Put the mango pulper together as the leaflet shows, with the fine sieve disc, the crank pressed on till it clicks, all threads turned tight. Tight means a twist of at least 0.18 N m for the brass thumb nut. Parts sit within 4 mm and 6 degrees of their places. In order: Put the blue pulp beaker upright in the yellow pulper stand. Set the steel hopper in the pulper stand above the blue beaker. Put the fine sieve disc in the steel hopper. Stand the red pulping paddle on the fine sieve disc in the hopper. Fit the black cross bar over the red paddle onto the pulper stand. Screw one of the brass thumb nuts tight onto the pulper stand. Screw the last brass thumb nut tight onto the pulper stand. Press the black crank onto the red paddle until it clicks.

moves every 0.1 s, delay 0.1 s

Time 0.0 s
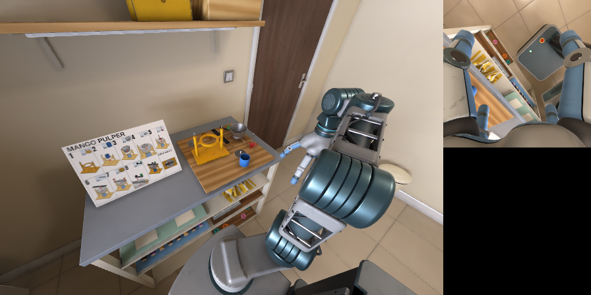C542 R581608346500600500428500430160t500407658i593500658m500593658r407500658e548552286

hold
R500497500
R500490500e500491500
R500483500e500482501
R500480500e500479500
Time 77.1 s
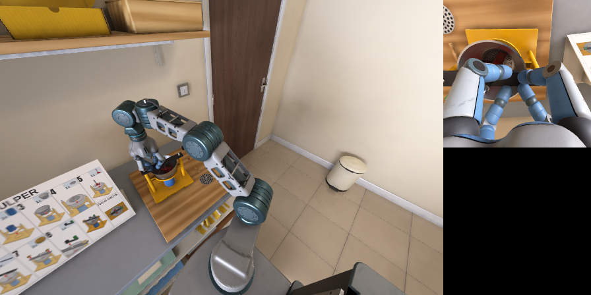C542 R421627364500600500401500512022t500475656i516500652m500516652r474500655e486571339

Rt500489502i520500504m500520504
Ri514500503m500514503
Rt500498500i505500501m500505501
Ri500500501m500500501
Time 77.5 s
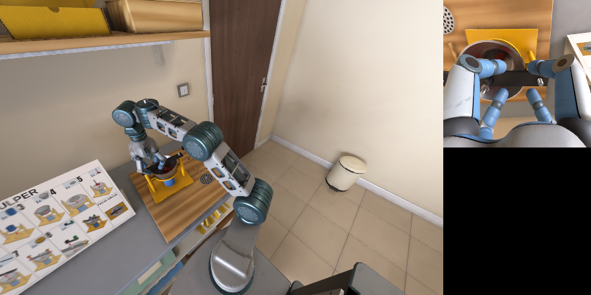C542 R422627364500600500401500512056t500463658i538500657m500538657r464500657e487571339

R500499500i498500500m500498500
hold
R500495500
R500486500
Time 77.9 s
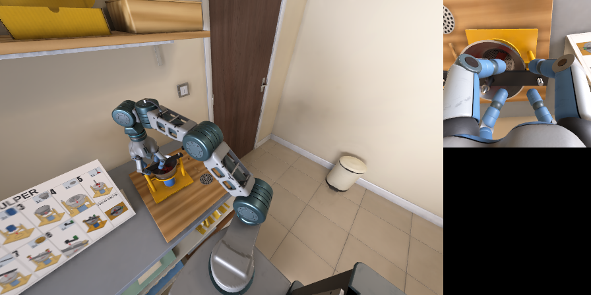C542 R422627364500600500401500512056t500463657i537500658m500538658r463500657e487571339

R498479501t500505500i495500500m500495500r505500500
R494477504500499500500
R491477507500498500500t500501500i498500500m500498500r501500500
R486480509500497500500t500504499i492500498m500492498r507500498
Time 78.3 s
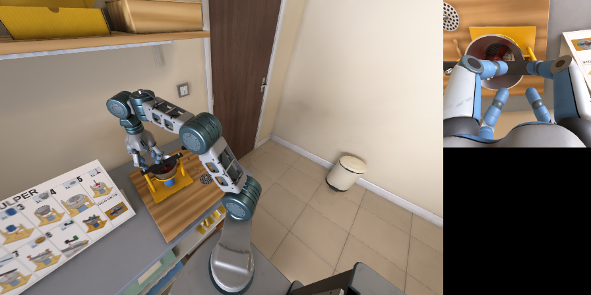C542 R420618365500600500401500511048t500467657i534500658m500534658r467500657e485564338

R472495517500495500500t500501500i499500500m500499500r501500500
R459511528500493500500
R457523537500492499500
R465529541500492500500i501500500m500501500
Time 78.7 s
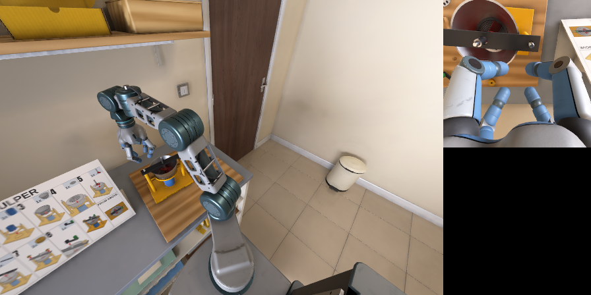C542 R408619374500600500400500503045t500468657i532500657m500532657r468500657e473560338

R479532546501492501500
R490535550501492501500
R500537551501492500500
R506537550501492500500
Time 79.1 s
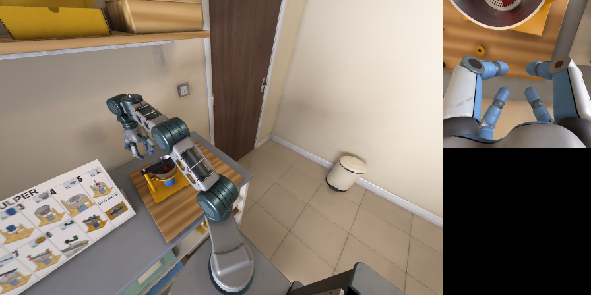C542 R400633393500600499400500491045t500468657i532500657m500532657r468500657e458574350

R512535547501492501500
R515532544500493501500
R513525535500495501500
R508517523501496500500
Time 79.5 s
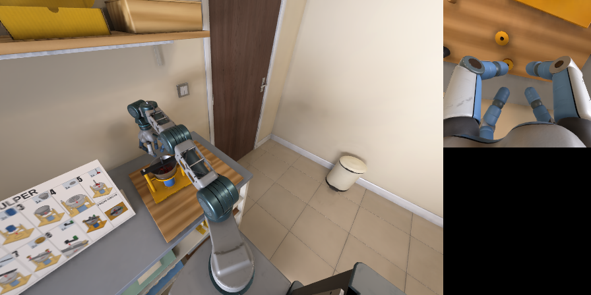C542 R405648411500600499402500480045t500468657i532500657m500532657r468500657e456589363

R504508512
hold
R500500501
hold
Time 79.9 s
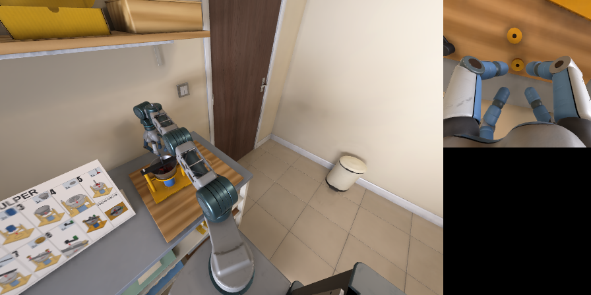C542 R406651416500600500403500477045t500468657i532500657m500532657r468500657e457595367

R500502501
R500511500
R499522499
R500531500
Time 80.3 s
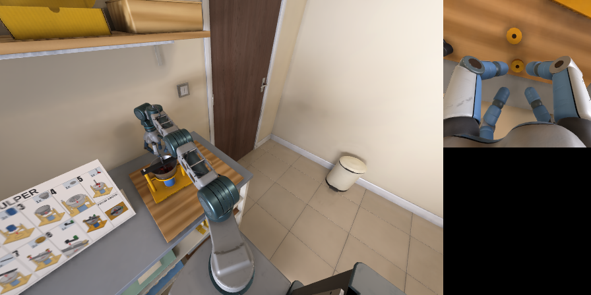C542 R406654416500600500403500478045t500468657i532500657m500532657r468500657e457597368

R500534500
R499529499
R499519500
R500509500
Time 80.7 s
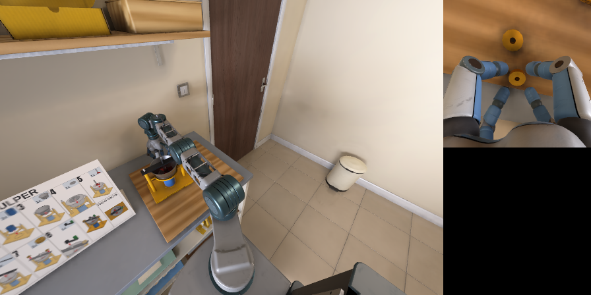C542 R406667416500600500403500478045t500468657i532500657m500532657r468500657e458610370

hold
hold
Rt500501500i499500500m500499500r501500500
R500500500t500505500i495500500m500495500r504500500
hold
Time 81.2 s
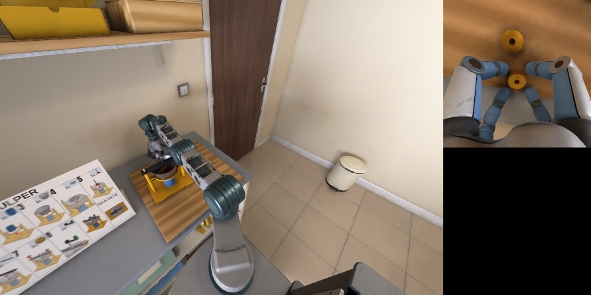C542 R406668416500600500403500478044t500468657i532500657m500532657r468500657e459612370

Rt500505500i495500500m500495500r504500500
Rt500505500i495500500m500495500r504500500
Rt500505500i495500500m500495500r504500500
Rt500505500i495500500m500495500r504500500
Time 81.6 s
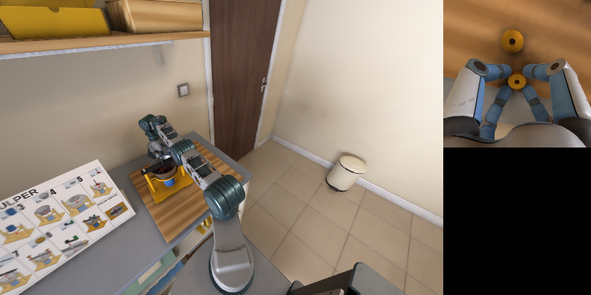C542 R406668416500600500403500478031t500475657i525500657m500525657r473500657e459612370

Rt500505500i495500500m500495500r504500500
Rt500500499i495500500m500499500r504500500
Rt500499500i500500499r505500501
Rt500504499i496500498m500495498r503500499
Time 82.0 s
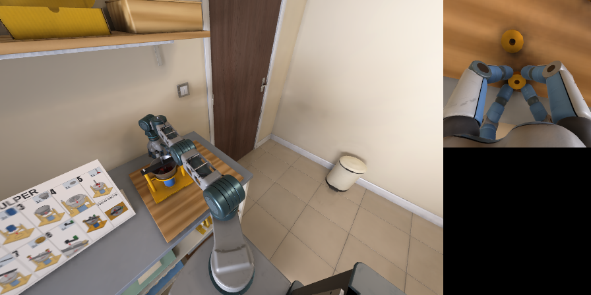C542 R406668416500600500403500478027t500477658i522500658m500523658r477500658e459612370

Rt500508498i491500496m500490496r508500496
Rt500508497i490500496m500489496r508500495
hold
hold
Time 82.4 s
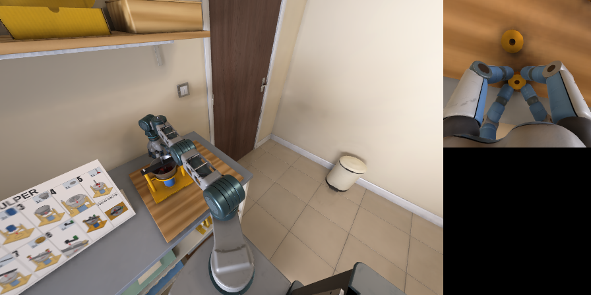C542 R406668416500600500403500478024t500479658i521500657m500522658r478500657e459612370

R500493500500498500500
R500483500500496500500
R500468497500488500500
R501455493500475500500
